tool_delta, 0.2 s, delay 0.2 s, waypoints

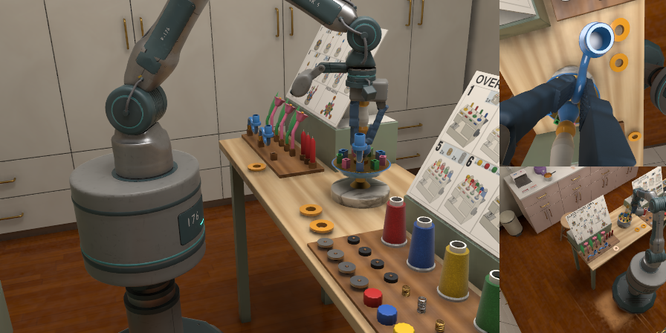R 238 396 1160, -3 100 -3, -97 -2 24, 12. Base. Camera 1330, -2 36 93, 100 5 0

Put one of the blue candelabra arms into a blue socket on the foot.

R498500519499500500494 B500500500
